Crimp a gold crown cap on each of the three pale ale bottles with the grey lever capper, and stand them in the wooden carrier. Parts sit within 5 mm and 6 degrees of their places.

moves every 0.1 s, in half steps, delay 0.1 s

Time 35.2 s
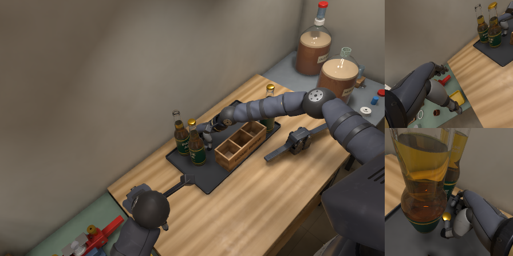C547 R477735428478594474425501566025t516519606i516575608m506544574r490540566l478539560e576657401 L451675332500600500562500421096t515512623i521394624m504394625r487393622l472396602e432660246

R500534500
R500522500502500499500
hold
Rt501500500
hold
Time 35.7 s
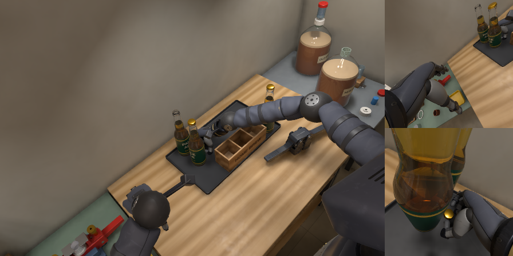C547 R477740428477594475425500566025t516519606i516575607m506544574r490540566l478539560e574660400 L451675332500600500562500421096t515512623i521394624m504394625r487393622l472396602e432660246

Rt501503500i501496500
Rt500504500i500495500
hold
Ri501495500
Ri501495500
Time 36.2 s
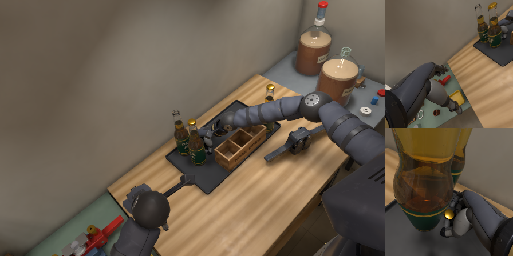C547 R478740428478594475425500566021t517521606i517570607m506544574r490540566l478539560e574660400 L451675331500600500562500421096t515512623i521394624m504394625r487393622l472396602e432660246

Rt500503500i501495500
Rt500505500i500495500
Ri500495500
Rt499502500i500495500
Ri500498499r500500499
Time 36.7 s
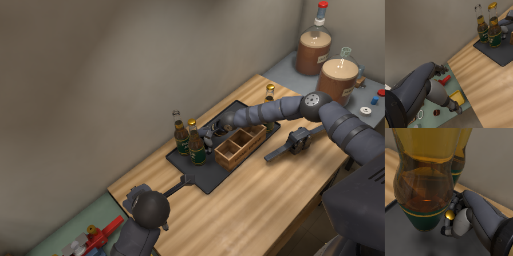C547 R478740428478594475425500566015t517523607i517564608m506544574r490540566l478539560e574659400 L451675331500600500562500421096t515512623i521394624m504394625r487393622l472396602e432660246

Rt500504498i501496497m500500497r500500497l501500498
Rt500506498i501494497
R500502500i501494497m500500497r500500497l501500497
R500490500m500500497r500500497
R500472500m500500497r500500497l501500497
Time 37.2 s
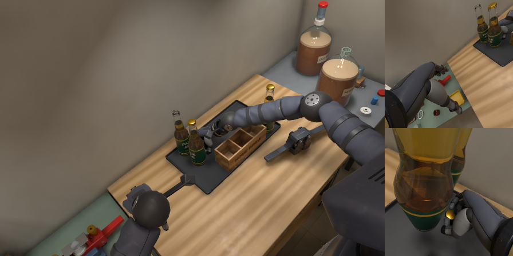C547 R478740428478594475425500566014t518525607i517565608m506544571r490540563l479539557e574659400 L451675332500600500562500421096t515512623i521394624m504394625r487393622l472396602e432660246

R500440503m500500497r500500497
R500416500
R500398497m500500497r500501497l500500498
R502392499e520432500
R500390500m500500497r500501498l500500498e518436497
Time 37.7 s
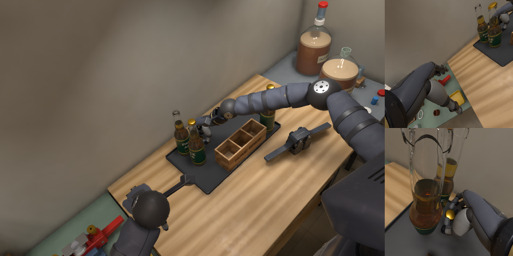C547 R478720428477594475425500566014t518525607i517565608m506544566r490540559l479539554e578649402 L451675332500600500562500421096t515512623i521394624m504394625r487393622l472396602e432660246

R498390501e516446495
R497392510498504501500t499504497m500501498r499501498l500501499e510450493
R492396523500510500500
R480408544500520500500
R473424562500528500500m500501499r500502499l500501499
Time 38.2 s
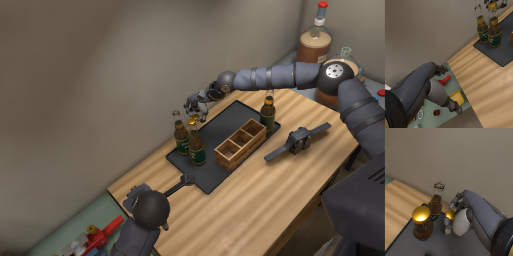C547 R476691432476594476429499570014t518526607i517565608m506545563r490542556l478540552e581633400 L451675332500600500562500421096t515512623i521394624m504394625r487393622l472396602e432660246

R467438556500534500500
R465446537500538500500
R465448503500540500500
R465450469500538500500
R463462438502538499500e471464467
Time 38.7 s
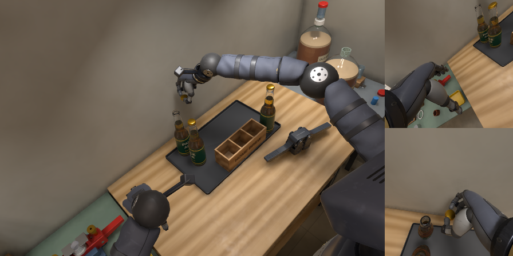C547 R467674441469594485456500590015t518526607i517565608m506546563r490543556l478541551e567627393 L451675332500600500562500421096t515512623i521394624m504394625r487393622l472396602e432660247

R467480427502536499500e475480476
R477512448500524500500e483502490
R488534477500510500500e491520504
R498532494498504501500
R500514500
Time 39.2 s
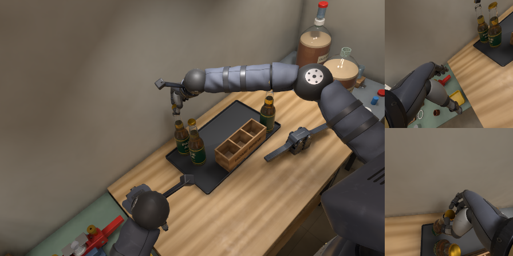C547 R461675428467594493477500597015t518526607i517565608m506546563r490543556l478541551e561624388 L451675332500600500562500421096t515512623i521394624m504394625r487393622l472396602e432660246

R502504499500500500500
hold
hold
hold
hold
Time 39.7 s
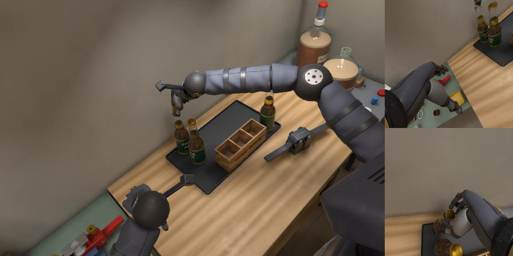C547 R461676428467594492477500597015t518526607i517565608m506546563r490543556l478541551e561625389 L451675332500600500562500421096t515512623i521394624m504394625r487393622l472396602e432660246

hold
R497508500
R493518500
R496522501
R498518501
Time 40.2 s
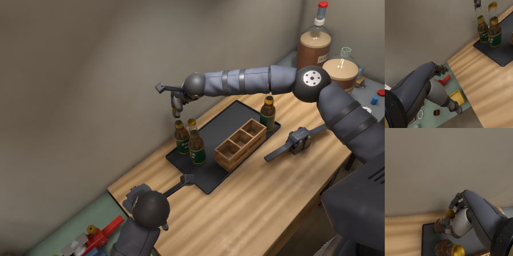C547 R460679428467594492477500597014t518526607i517565608m506546563r490543556l478541551e561626389 L451675332500600500562500421096t515512623i521394624m504394625r487393622l472396602e432660246

R500512500
Rt498503498l500501500
hold
hold
R500504500
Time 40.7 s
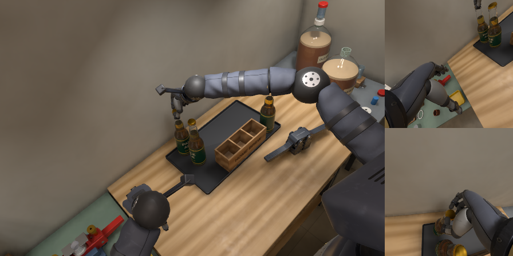C547 R460680428467594492477500597012t517527606i518564607m506546563r490543556l478542551e560627389 L451675332500600500562500421096t515512623i521394624m504394625r487393622l472396602e432660246

R499496498t501505499i501495499
Rt501502500i500498501
R500498497t501501501m500499501r500499501l501499501
R500502497t501501501i500499501m500499502r500499502l501499502
R500504500m500499503r500499502
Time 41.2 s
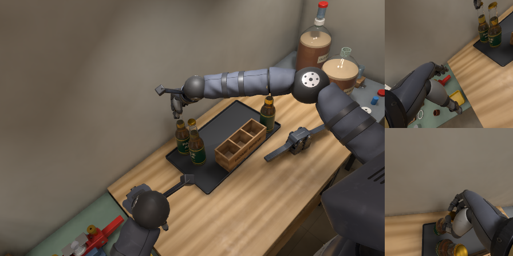C547 R459680428467594492477500597005t518531605i519557606m506545563r490543556l478541551e560627389 L451675332500600500562500421096t515512623i521394624m504394625r487393622l472396602e432660246

Ri500498500r500499502
Rt500502500i500498500m500500502l501500501
R502502499i500498500
Ri500498500r500500501
Rt499502500i500498500
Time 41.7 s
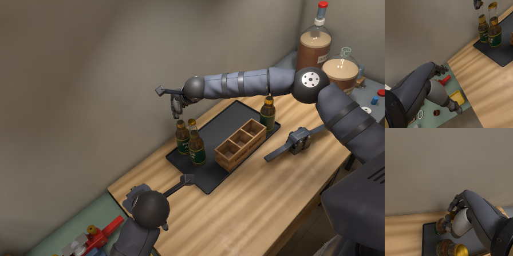C547 R459680428467594492477500597002t518533606i519556607m506544566r490542559l479541553e560627389 L451675332500600500562500421096t515512623i521394624m504394625r487393622l472396602e432660246

hold
Rt499497502i499503501m500500502r500500502l500500501
Rt499491501i498513501m500499505r500498503l501499504
Rt499487501i498517501m500501504r500498504l500499503
Rt499489500i498516500m500501504r500498504l500500503
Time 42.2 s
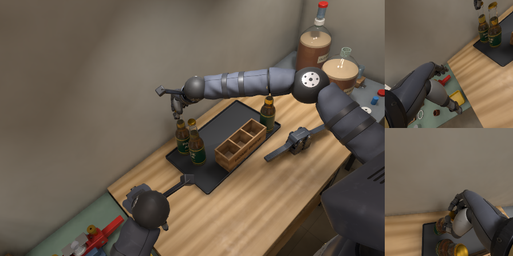C547 R460681428467594492477500597010t517528607i518563608m506544570r490540562l479540556e560627389 L451675332500600500562500421096t515512623i521394624m504394625r487393622l472396602e432660246

Rt499493500i499510499m500500504r500500502l500500502
Rt500497499i500504499r500500502
hold
Ri500499500r500501501l500499501
hold
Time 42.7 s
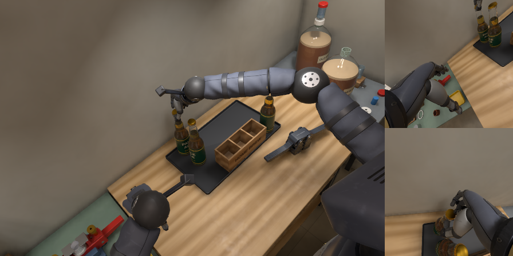C547 R460681428467594492477500597025t517519606i517575607m506544574r490540565l479540559e560627389 L451675332500600500562500421096t515512623i521394624m504394625r487393622l472396602e432660246

hold
hold
hold
hold
hold
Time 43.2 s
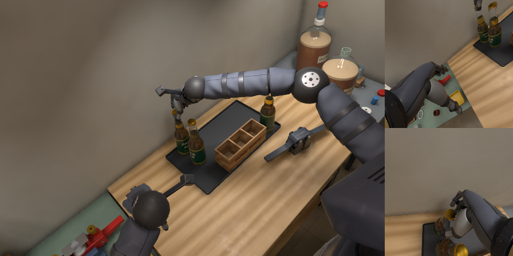C547 R460681428467594492477500597025t517519606i516575607m506544574r490540566l479539559e560627389 L451675332500600500562500421096t515512623i521394624m504394625r487393622l472396602e432660246

hold
hold
hold
R500496500
R500476500
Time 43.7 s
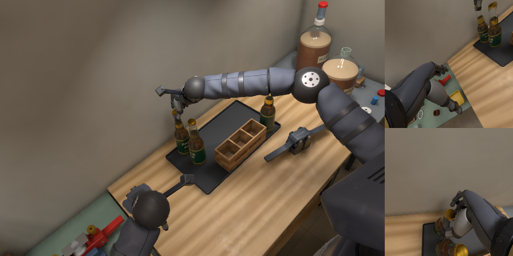C547 R460681428467594492477500597025t517519606i516575607m506544574r490540566l479539559e560627389 L451675332500600500562500421096t515512623i521394624m504394625r487393622l472396602e432660246

R500454500
R500448500
R500456497
R500474500
R500490500
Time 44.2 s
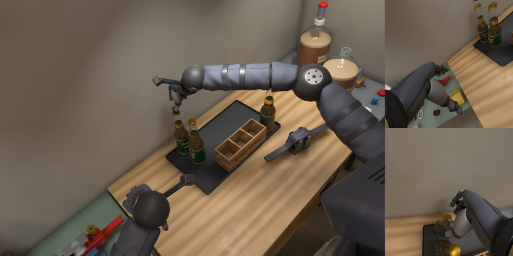C547 R460670428467594492477500597025t517519606i516575607m506544574r490540566l479539559e560624388 L451675332500600500562500421096t515512623i521394624m504394625r487393622l472396602e432660246

hold
hold
hold
Rt500500501i500501502
Rt501495508i498507510
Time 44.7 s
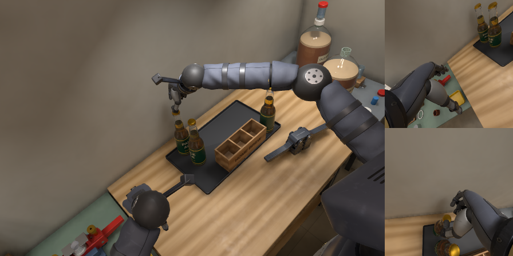C547 R460669428467594492477500597025t517519606i516575607m506544574r490540566l479539559e560624387 L451675332500600500562500421096t515512623i521394624m504394625r487393622l472396602e432660246

Rt501486516i498519517
Rt498476515i499524513
Rt499475508i501518506
Rt500483502
Rt499493499i500505499
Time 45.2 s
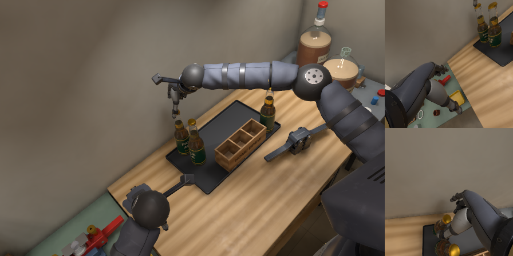C547 R460669428467594492477500597065t516492624i515602625m506544574r490540566l479539559e560624387 L451675332500600500562500421096t515512623i521394624m504394625r487393622l472396602e432660246

Rt498498499i500503499
Rt499500500
hold
R500496500e499492496 L500496500
R500486500e499482496 L500488500e500488500
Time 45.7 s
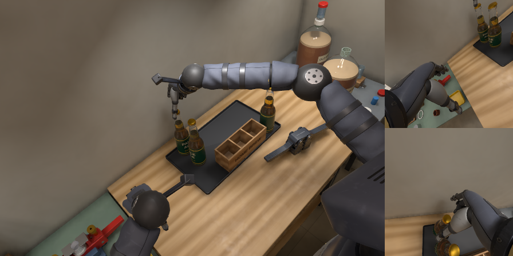C547 R460669428467594492477500597071t515488623i515605624m506544574r490540566l479539559e560624387 L451675332500600500562500421096t515512623i521394624m504394625r487393622l472396602e432660246

R500474500e499472498 L500474500e500476500
R502462499e500462500 L502462499e500462500
R502452499e500458500 L502454499e500456503
R500446500e499456498 L500448500e500454503
R500450500e499456498 L500450500e500456503
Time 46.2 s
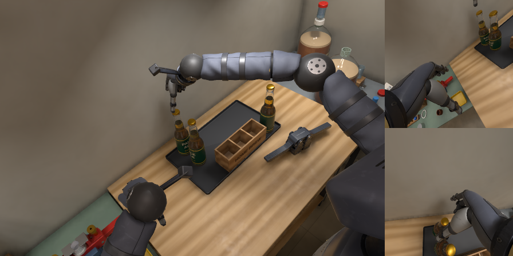C547 R460660428467594492477500597071t515488623i515605624m506544574r490540566l479539559e560616387 L451666332500600500562500421096t515512623i521394624m504394625r487393622l472396602e432653247

R500456500e500458500 L500456500e500458503
R500460500e500460500 L500458500e500460500
R500460500e500460500 L500458500e500458500
R500462500e500460500 L502462499e500460500
R502462499e500460500 L502464499e500460500
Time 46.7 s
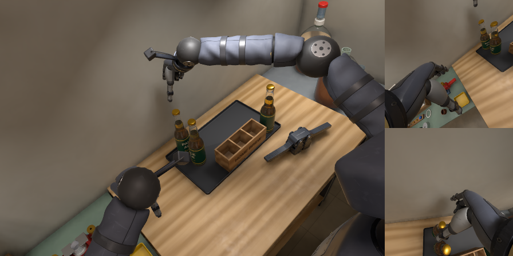C547 R459648428467594492477500597071t515488623i515605624m506544574r490540566l479539559e560604387 L451654332500600500562500421096t515512623i521394624m504394625r487393622l472396602e432641247

R502462499e500462500 L500462500e500462500
R500462500e500464500 L500462500e500464500
R500464500e500464500 L501464502e500464500
R500466500e500464500 L501464502e500464500
R500464500e500462500 L500462500e500464500
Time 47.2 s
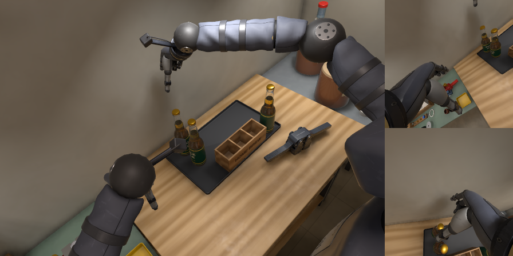C547 R460638428467594492477500597071t515488623i515605624m506544574r490540566l479539559e560594387 L451644332500600500561500421096t515512623i521394624m504394625r487393622l472396602e432631247

R500464500e501462502 L500464500e500462497
R500472500e500464503 L500474500e501464494
R500486500e501478502 L502488499e501480494
hold
hold
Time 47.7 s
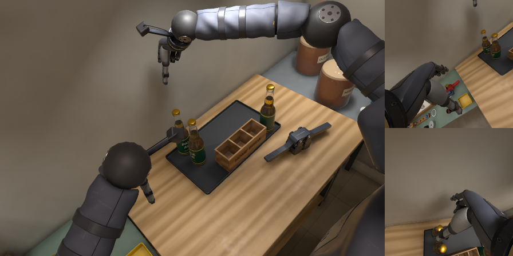C547 R459631428467594492477500597071t515488623i515605624m506544574r490540566l479539559e560585387 L451637332500600500561500421096t515512623i521394624m504394625r488393622l472396602e432622246

R501498502 L498498501
hold
hold
B500500494
B500500479
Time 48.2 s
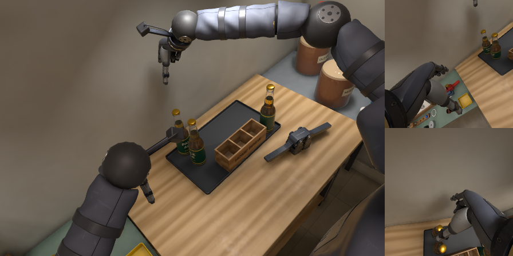C547 R460631428467594492477500597071t515488623i515605624m506544574r490540566l479539559e560585387 L451637332500600500561500421096t515512623i521394624m504394625r487393622l472396602e432622246

L501498502 B500500462
R506500505 B500500454
L506498505 B500500459
B500500476
hold
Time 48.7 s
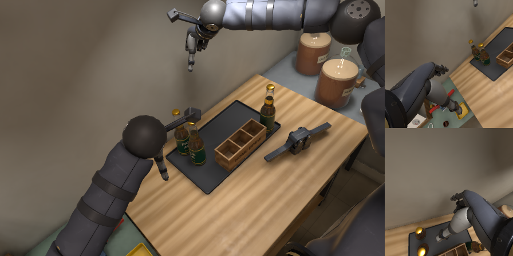C547 R482631442466594497490500600071t515488623i515605624m506544574r490540566l479539559e575585387 L460637348500600500550500414096t515512623i521394624m504394625r488393622l472396602e430622264

R489498491 L491500491
hold
R500500500
hold
hold
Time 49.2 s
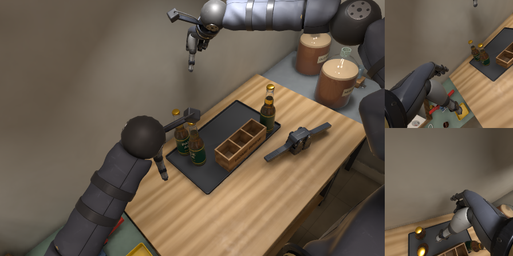C547 R481631441466594497490500600071t515488623i515605624m506544574r490540566l479539559e575585387 L459637347500600500550500414096t515512623i521394624m504394625r487393622l472396602e430622265

hold
hold
hold
Li499500500m500508500r500502501
Li497500500m500530494r500525500l501510505
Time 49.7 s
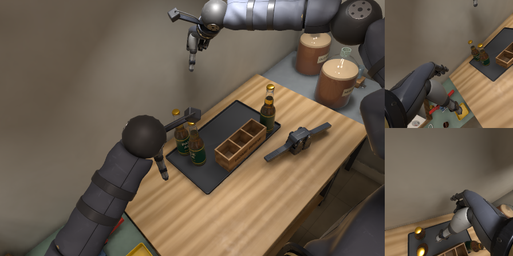C547 R481631441466594497490500600071t515488623i515605624m506544574r490540566l479539559e576585387 L459637347500600500550500414096t515512623i521394624m504394625r487393622l472396602e430622265

Li495500500m501553474r501555484l504540505
Li495500500m502551454r502559458l507562483
Lm502529458r502537446l506551456
Lm501509476r501512463l503523457
Lm500501492r501501485l500501476
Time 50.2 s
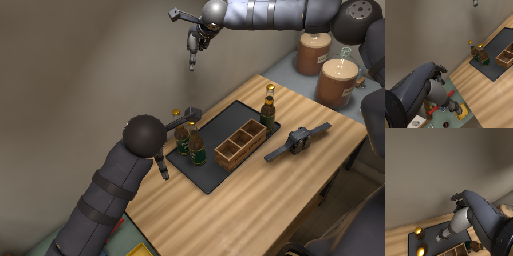C547 R481631441466594497490500600071t515488623i515605624m506544574r490540566l479539559e576585387 L459637347500600500550500414072t515512623i515395624m506456579r490460574l479462576e430622265

Lr500500496l500499492
Lm500500499r500500498l500500496
Lr500500499l500500498
Ll500500498
R504502499t500504501i500497501 L504500502t500497501i500508502
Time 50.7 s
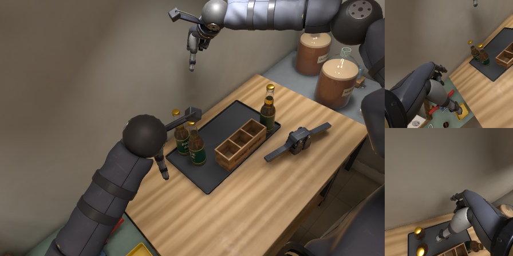C547 R481631441466594497490500600071t515488623i515605624m506544574r490540566l479539559e576585387 L460637347500600500550500414072t515512623i515395624m506456575r490460566l478461560e430622265

R528518494500498500500t500512501i500489501 L522506521502500499500t500489502i500517502
R555536487500496500500t500513501i500484501 L546512543500500497500t500489501i500516501l501500500
R578552481500494500500t499512500i500486500 L565516562502500496500t500488500i500511500
R587560477498492501500t499509500i500487500 L573518573504500495500t500490500i500510500
R589562473498492501500t500511500i500487500e592496517 L575520572504502495500t500489500i500512500
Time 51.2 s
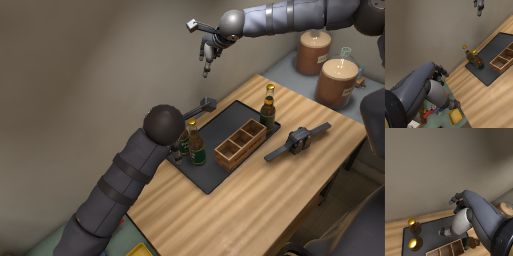C547 R494640438466594496487499599048t515503625i515588625m506544574r490540566l479539559e588583391 L470640357503600501550500414049t515498624i515413625m506456575r490460566l479461560e431624277

R586562469500492500500t500512500i500489500e587498511 L573520570504502495500t500488500i500510500
R585560468499492498500t500511500i500495500 L574520568504500495500t500490500i500505500
R585562468499492498500t500501500i500498500e587528511 L575522566504500495500t500500499i500503500
R586562472499492498500t501503499i501493499m500500498r500500499l500500499e591544510 L579522564504500495500t500491499i501513498m500500498r500500498l500500499
R588562475500490500500t500502500i500499500m500499500r500500501l500500501e591544503 L582522562504500495500t500497500i500501500m500500499r500499500l500501500
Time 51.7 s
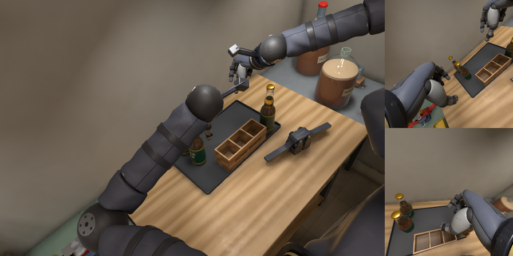C547 R517657430467594494480500598029t515515625i515576625m506544574r490540566l479539559e612585395 L490646377508600504550500413031t515487624i515425626m506456574r490460566l479461560e441628302

R588562478500490500500t500504500i500497500r499500500l501500500e589548497 L586520557504500495500t500496500m500500501r500500501l500500501
R586562479499492498500t500501500i500503501m500500501r500500501l500500501e593558492 L585520552504502495500m500500501r500500501l500500501
R588564485499492498500i500502500 L587520548505502494500
R590564491500492500500e588558475 L590520546505500494500i500499500e560494555
R590564499500492500500e584554469 L592522545504500495500e556480550
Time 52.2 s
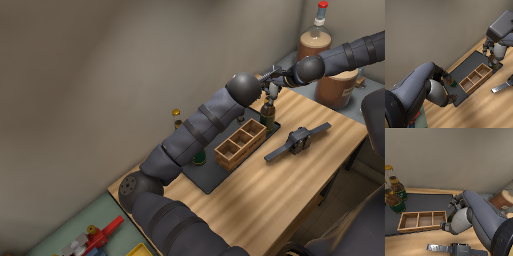C547 R542674425467594491472500596026t515518624i515575625m506543574r490540566l478539560e637600394 L514651392513599507549499413025t515481624i515426626m506456574r490460566l479461560e456631320

R590564504498492501500e577550464 L591526540504500495500e557488545
R589562510498492501500e571542461 L587536535504500492500
R588562515500492500500e559534462 L582548534504500492500
R589562520502492499500e550530464 L570564531505500494500
R588562523500492500500e543526467 L558578525505502494500e541534512
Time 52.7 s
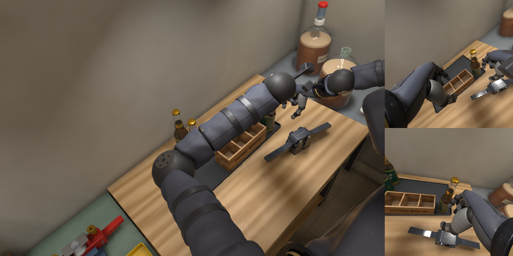C547 R566691428468594488465500594026t515518624i515575625m506544574r490540566l478539560e658612385 L538661403518598510549500413026t515481624i515425626m506456574r490460566l479461560e473631332

R586560527500492500500e533524471 L542590517504502492500e521528502
R586560527500492500500e524518478 L524596510504500492500e517546493
R578554522499494498500e515516484 L511592505504500495500
R567546521499494498500e512514486 L503582500504500495500
R561544520502494499500e509518489 L499576498504500495500
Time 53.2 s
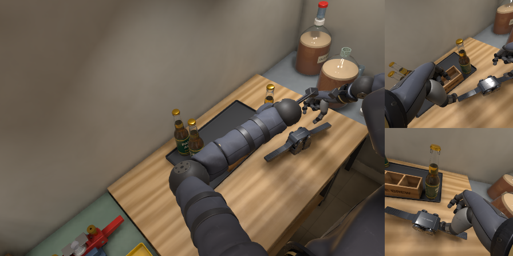C547 R589707434469594485458500591026t515518624i515575625m506544574r490540566l478539560e666618378 L546686407524596513548500412026t515481624i515425626m506456574r490460566l479461560e480642333

R560542518502494499500e507522490 L499572498
R559540516500494500500e506526491 L499570498502500496500
R556538516501494502500e506532488 L500576500502500496500
R551536515501494502500 L497586500502500496500
R543530511 L499588498504502495500
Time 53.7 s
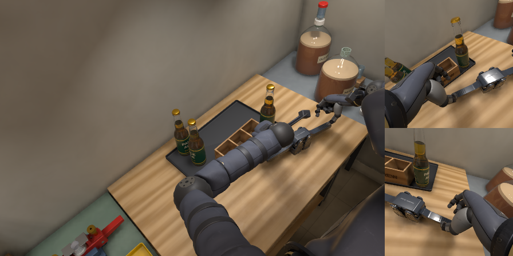C547 R605718439469594484454500589026t515518624i515575625m506544574r490540566l478539560e668625375 L546706407527595515548500412026t515481624i515425626m506456574r490460566l479461560e481653328

R521516505 L499574498
L499552498502500496500
L499526498
hold
R500500500
